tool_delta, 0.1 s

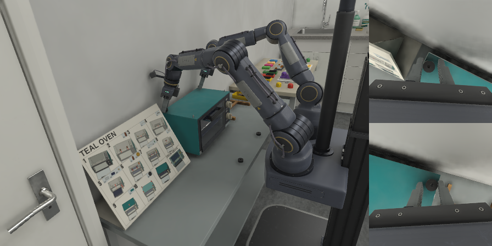R 52 474 1395, -34 94 7, 19 -1 98, 30. L -134 473 1112, -34 94 5, 17 1 99, 30. Base. Camera 667, -4 45 89, 100 9 0

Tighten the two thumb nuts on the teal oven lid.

R488503496501500500499 L510498505499500500499 B500500500
